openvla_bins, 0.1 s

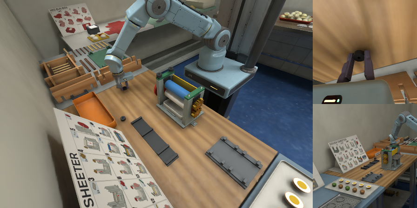R -208 -97 863, 6 71 70, -92 32 -24, 25. Base. Camera 539, -6 -71 -70

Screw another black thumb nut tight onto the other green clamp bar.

128 125 125 128 127 127 1 128 128 128
